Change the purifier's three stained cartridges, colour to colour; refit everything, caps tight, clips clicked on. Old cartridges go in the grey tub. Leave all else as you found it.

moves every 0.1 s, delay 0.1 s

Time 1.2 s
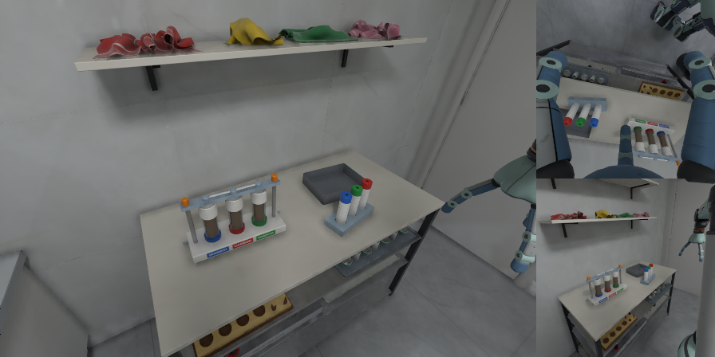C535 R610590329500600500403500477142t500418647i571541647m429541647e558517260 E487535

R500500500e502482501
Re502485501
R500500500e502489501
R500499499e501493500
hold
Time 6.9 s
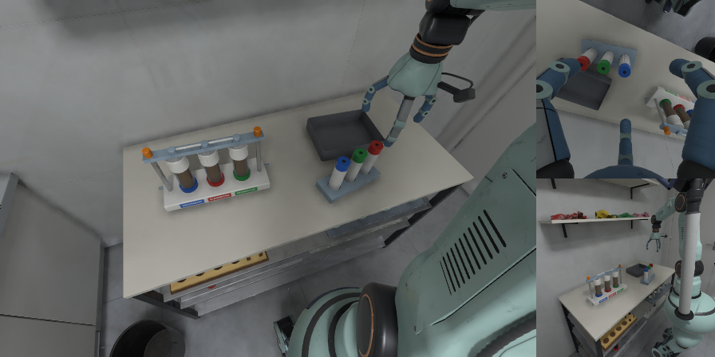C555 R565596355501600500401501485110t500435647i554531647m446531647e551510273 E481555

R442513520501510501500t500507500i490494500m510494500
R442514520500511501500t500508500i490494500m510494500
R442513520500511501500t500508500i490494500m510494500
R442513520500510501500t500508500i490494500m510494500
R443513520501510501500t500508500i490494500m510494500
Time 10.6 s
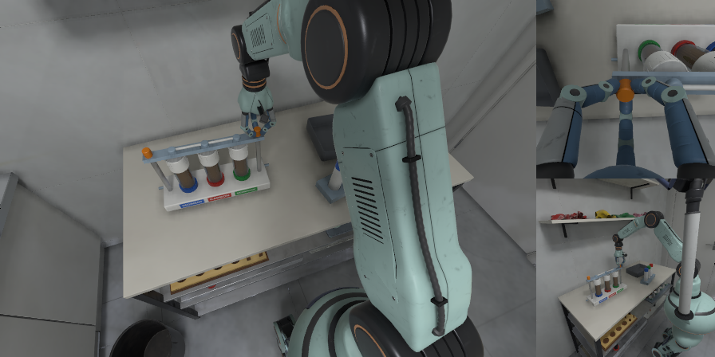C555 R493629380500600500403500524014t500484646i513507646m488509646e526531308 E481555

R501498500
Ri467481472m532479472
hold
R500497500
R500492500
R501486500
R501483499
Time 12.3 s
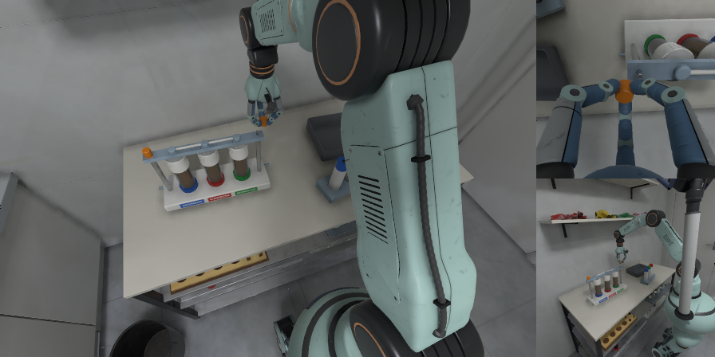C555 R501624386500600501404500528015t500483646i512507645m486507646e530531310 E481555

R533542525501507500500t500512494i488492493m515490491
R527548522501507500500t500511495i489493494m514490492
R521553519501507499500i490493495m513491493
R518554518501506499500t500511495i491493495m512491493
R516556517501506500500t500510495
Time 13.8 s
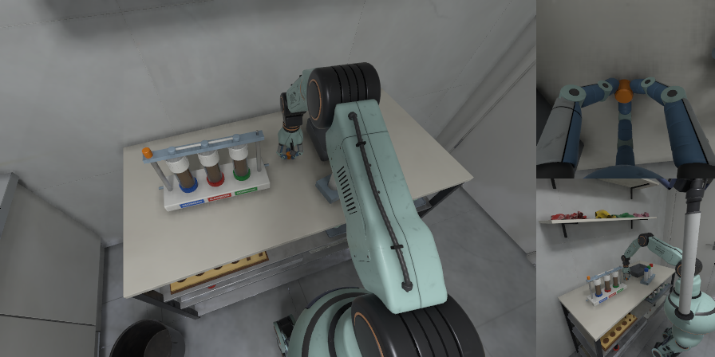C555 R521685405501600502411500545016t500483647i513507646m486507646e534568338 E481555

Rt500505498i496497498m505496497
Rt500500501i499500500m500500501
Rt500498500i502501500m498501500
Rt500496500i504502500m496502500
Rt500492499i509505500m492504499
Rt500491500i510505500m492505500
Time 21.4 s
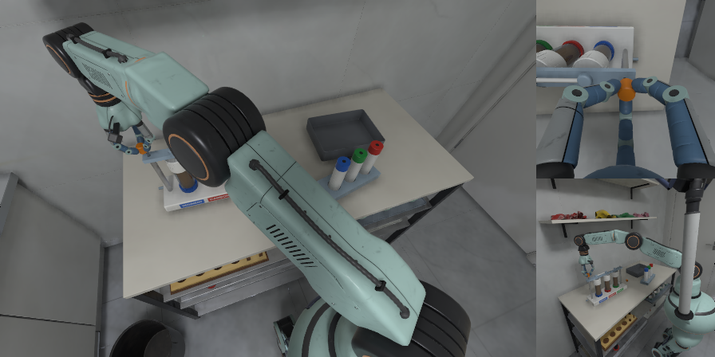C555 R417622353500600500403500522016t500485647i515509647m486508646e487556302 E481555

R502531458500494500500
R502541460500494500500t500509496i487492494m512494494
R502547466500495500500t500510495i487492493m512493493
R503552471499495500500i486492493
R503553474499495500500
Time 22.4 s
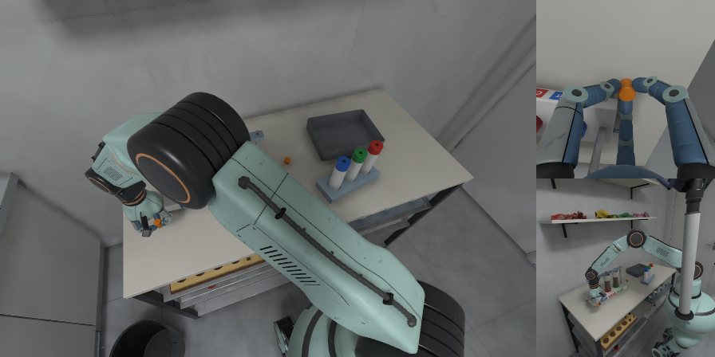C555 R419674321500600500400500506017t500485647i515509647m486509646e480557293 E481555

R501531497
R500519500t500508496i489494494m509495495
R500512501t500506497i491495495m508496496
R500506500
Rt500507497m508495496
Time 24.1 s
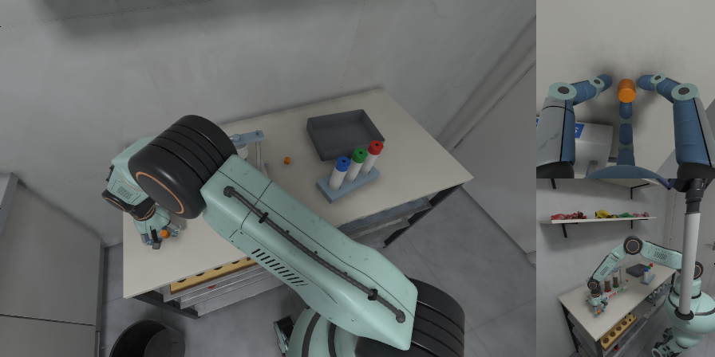C555 R419685321500600500400500505039t500470647i524514647m479513645e477563294 E481555

Rt500493501i505503501m495502501
Rt500493501i505503501m496503501
Rt500494500i505502500m496502500
R500498500t500494500i505502500
R500488500t500494499i504502500
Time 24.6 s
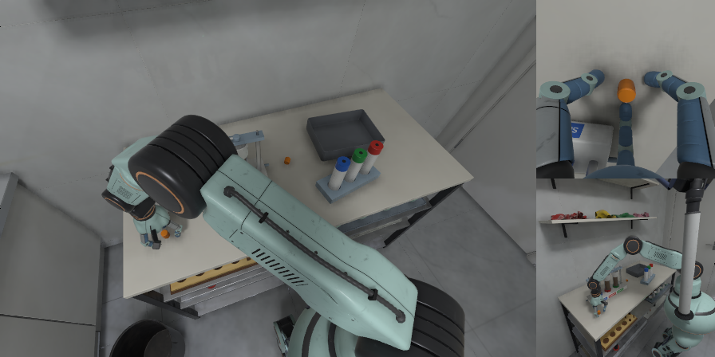C555 R419685321500600500400500505055t500460648i531518648m473515646e477563294 E481555

R501475500t500494499i505503500
R505463503t500494499i505503500
R509455506500501500500t500493500
R514451511499502500500t500493500i505503500
R519450514499503500500t500493500i504503500
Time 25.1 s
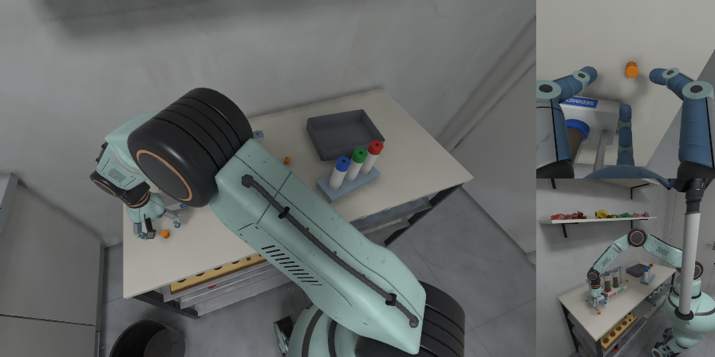C555 R423664323500600500400500506067t500450647i537521648m472516646e486549293 E481555

R522452516500503499500i504503499
R524453517500503499500i504502499
R524453519500504500500t500499499i504502499
R525455523500504500500i505503500
R526458527500504499500i505503500
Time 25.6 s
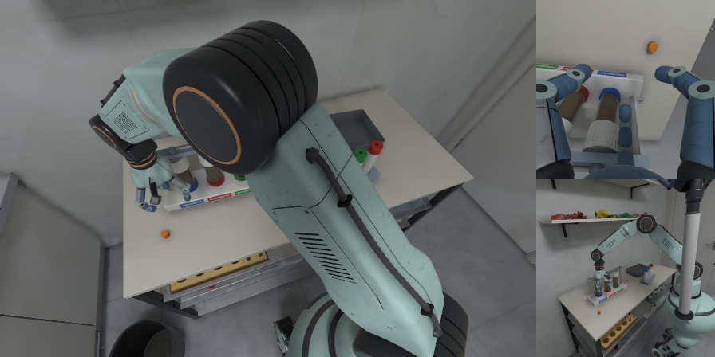C555 R436638334499600500401499513074t500446647i543525647m472516646e500534292 E481555

R525462531500505499500
R524468537500505499500
R524477543500504499500
R523487548500504500500
R521495549500504500500
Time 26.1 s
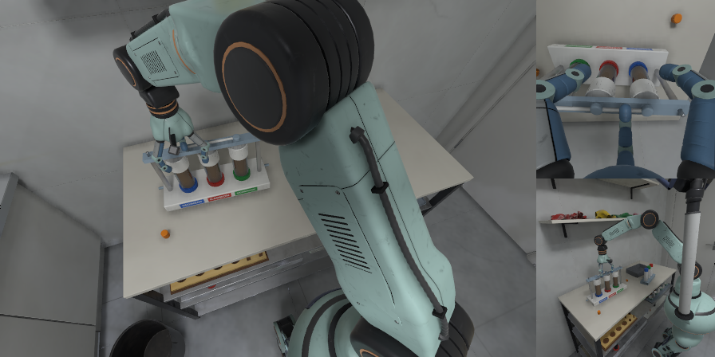C555 R450622356500600499402500522077t500446646i546527647m472516646e509532299 E481555

R516503541
R511506530501501500500
R506504516
hold
hold
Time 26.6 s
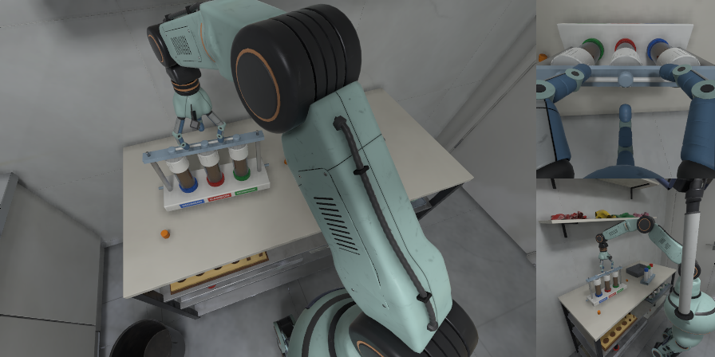C555 R455624369500600500403500524077t500446646i546527647m472516646e509538306 E481555

hold
hold
R500501500
R500507500
R499517500
R499522500
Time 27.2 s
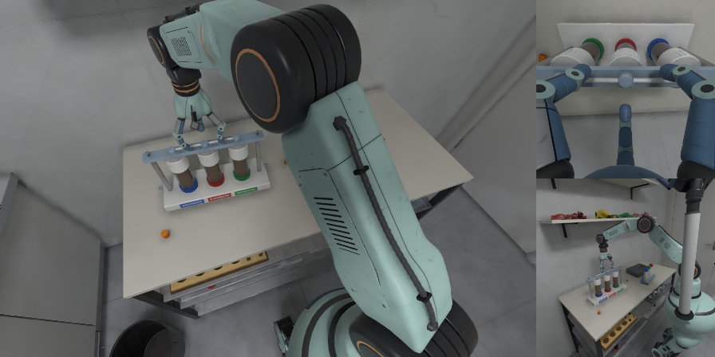C555 R455626369500600500403500524077t500446646i546527647m472516646e509538307 E481555

R499520500
R500513500
R500506500
hold
hold
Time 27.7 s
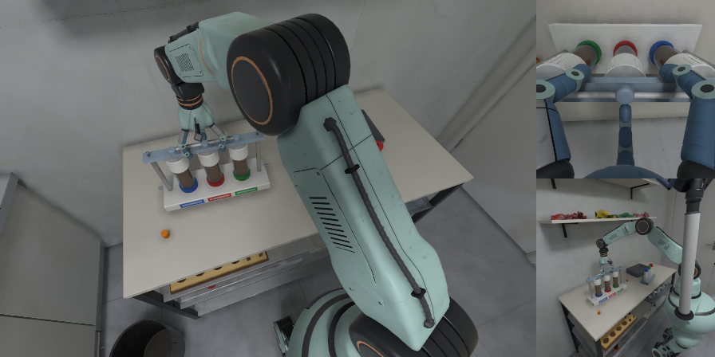C555 R455633369500600500403500524077t500446646i546527647m472516646e508540308 E481555

Rt500511500i491495499m504498501
Rt500512500
Rt500511500i491495500m504498501
Rt500507500i495497500m504498501
R500500500t500508500m504498501
Rt500509500i496497500m504498501
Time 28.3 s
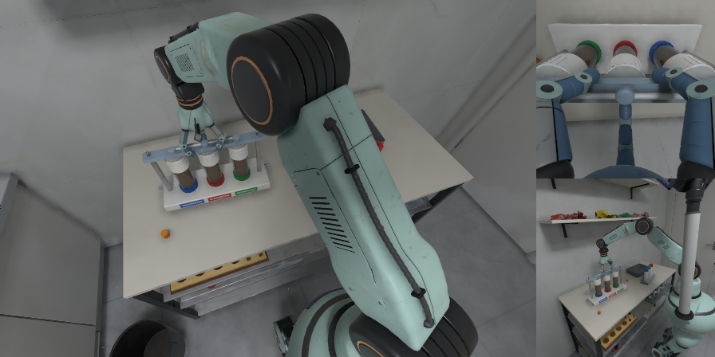C555 R455633369500600500403500524059t500458647i537522647m477513648e508540308 E481555

Ri495497500m505497500
Ri494497501m506497500
Rt500503499m506497499
Rt500501498i497501500m507496498
Rt500499498i499503499m507496498
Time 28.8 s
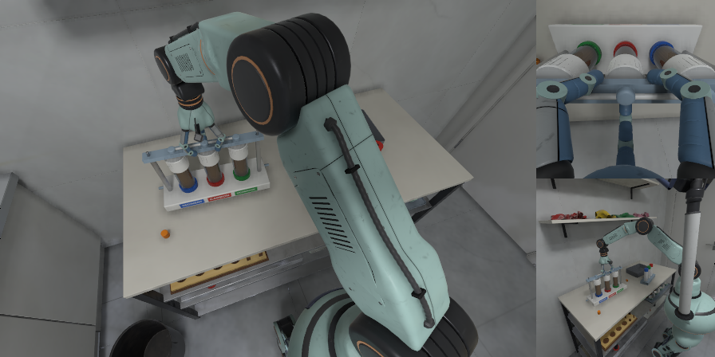C555 R455633369500600500403500524051t500460647i534518648m481511649e508540308 E481555

Rt500498498i501505498
Rt500497499i502506498
R500500500i502507498
R500499499
R500494499
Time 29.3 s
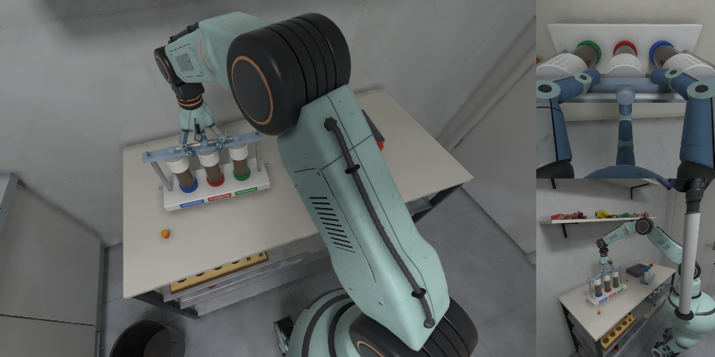C555 R455633369500600500403500524056t500457645i538523645m481510649e508540307 E481555

R500488500t500504503i497496502
R500484500i498495502
R500484500t500504503i498494502
R500484500t500506501i497496502
R500485500t500507499i496498501
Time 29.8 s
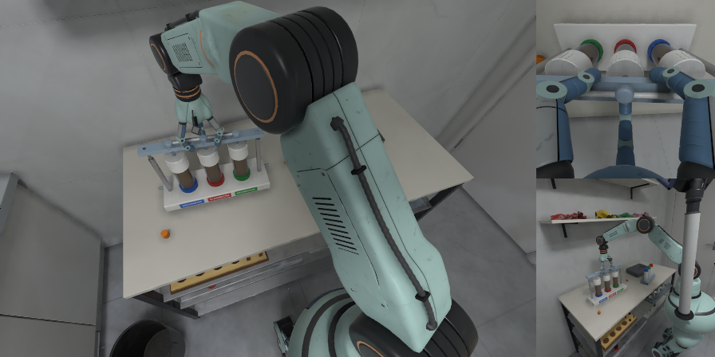C555 R455626369500600500403500524054t500458649i537518647m482510649e509538306 E481555

R500491500t500505498i497501500
R499497500
hold
hold
R500503500502500498500
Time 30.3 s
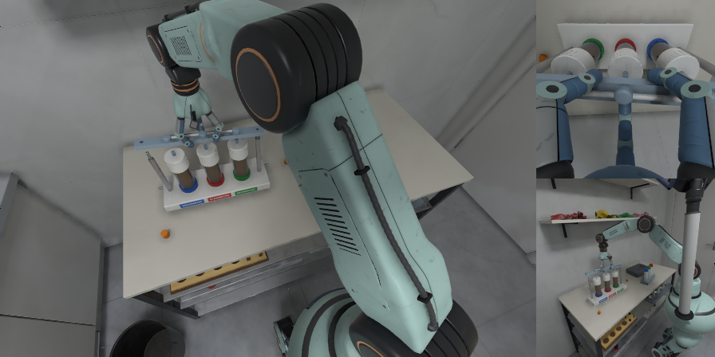C555 R455623369500600500403500524052t500459648i535518648m481510649e509537306 E481555

R500505500503500496500
R500505500503500495500
R500503500503500496500
R500498500
R500493500
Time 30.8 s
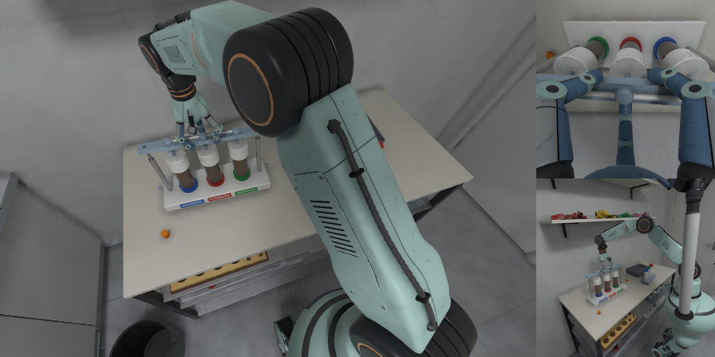C555 R455625369506600505403505525052t500460647i535518648m481511649e507538305 E481555

R500490500
R500491499
R500495499t500497499i500504499
R500498500t500495498i501507498
Ri500509498
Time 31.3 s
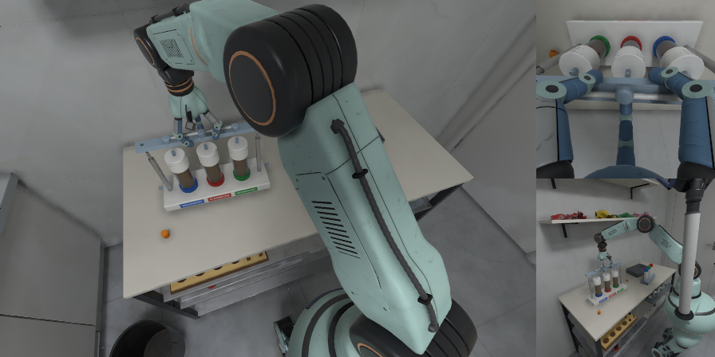C555 R455622369506600505403505524054t500458647i537520647m482511649e508537304 E481555

Rt500496498i499508498
R501500498t500500499i497505499
R506502488500501499500t500502501i496498500
R512507477501503499500t500504501i499495501m502499499
R519519467501504500500t500503501i501494501
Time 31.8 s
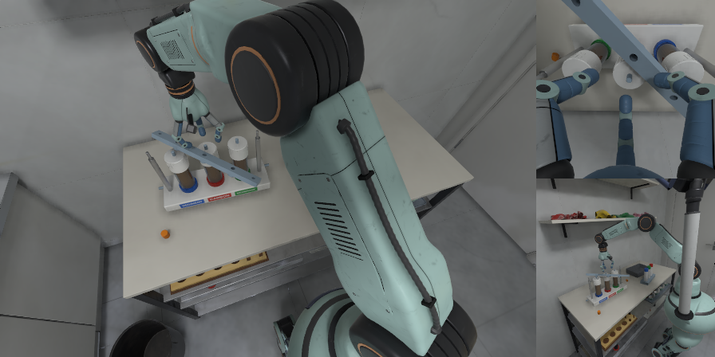C555 R458623364507600505404505526051t500457646i534525646m487508647e510533301 E481555

R523531462500505499500t500502501
R523540466500506499500
R520547472500506499500
R518551477500506499500
R517553479500506499500
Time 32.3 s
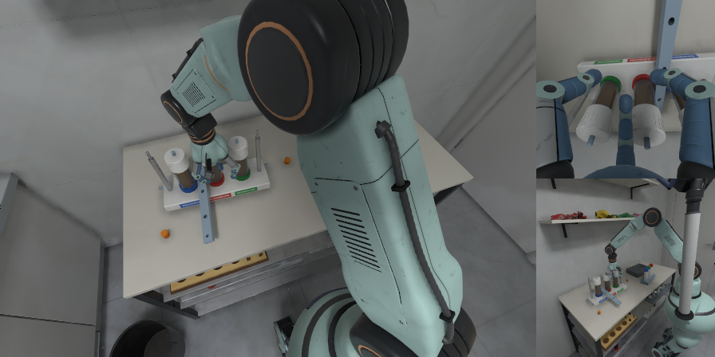C555 R469646347509599506407506537049t500459647i536521646m488507647e512529297 E481555

R515553481501505499500
R514554482501504500500
R511552485500503500500
R508549488
R504539493
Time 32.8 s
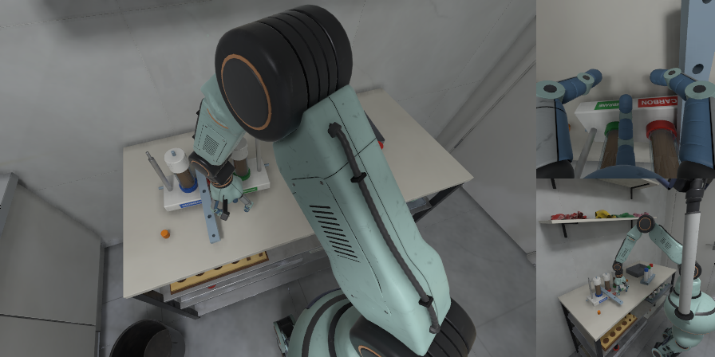C555 R476675338510599506410507543049t500459647i536521646m488507647e504539304 E481555

R501527498
R500518500
R500512500
R500506500
hold
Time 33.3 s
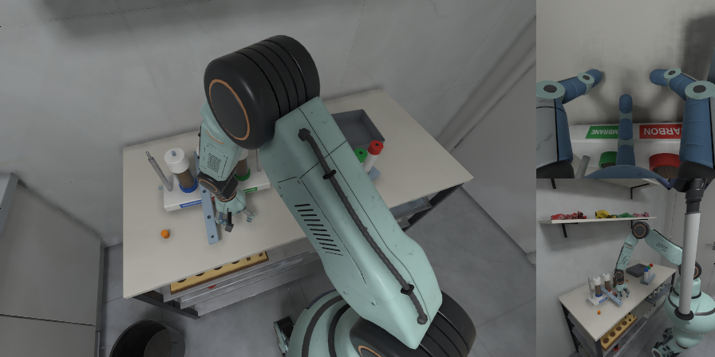C555 R477685338510599506410507543049t500459647i536521646m488507647e501545307 E481555

Ri500499501
Ri500499502
R501500500t500501500i499499501m486508501
R503494501i499499500m478513500
R504487501500501499500
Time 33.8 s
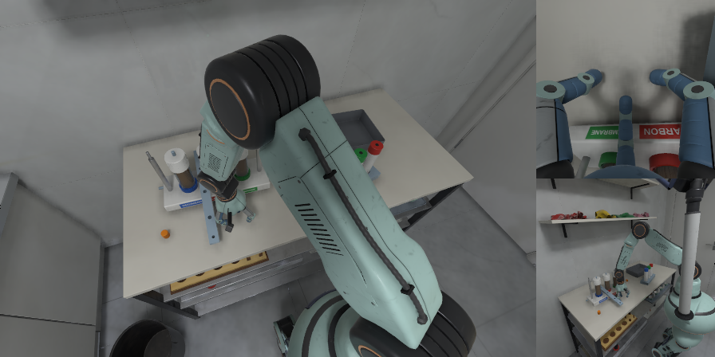C555 R477684338510599506410506543055t500460647i535521647m478513647e502545307 E481555

R502478499500504500500
R499472495501509501500
R492468485502521501500
R482467475502534502500m499500500
R470476469502541502500
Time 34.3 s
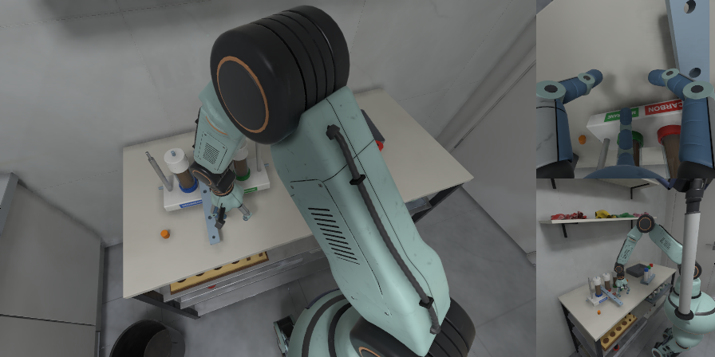C555 R474668331509599505428503569064t500460647i534520646m466520647e506534298 E481555

R462488469502542502500
R465497473501534502500
R474502480500522502500
R487503489500511501500
hold
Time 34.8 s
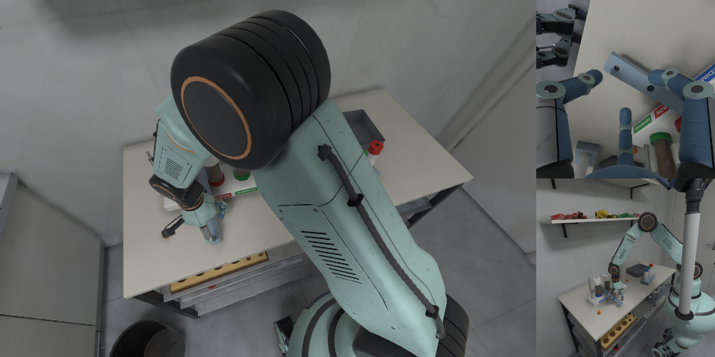C555 R459666319509600503473500596064t500460647i534520646m466520647e499534291 E481555

hold
R500500501
Rt500490500
Rt500486500
Rt500486500
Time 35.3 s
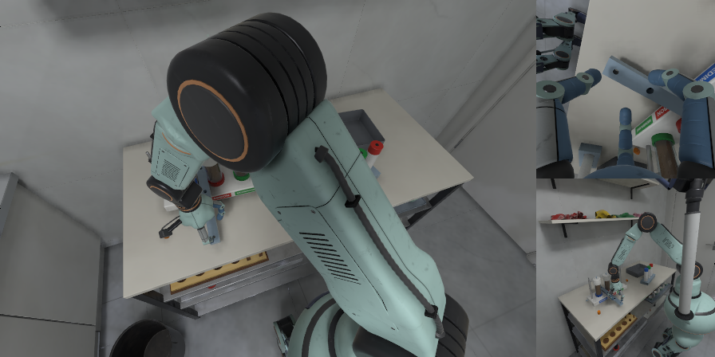C555 R459666319509600503473500596069t500452647i534520646m466520647e499534291 E481555

Rt500486499
Rt500486498
Rt500487498
Rt500491499
Rt500494500
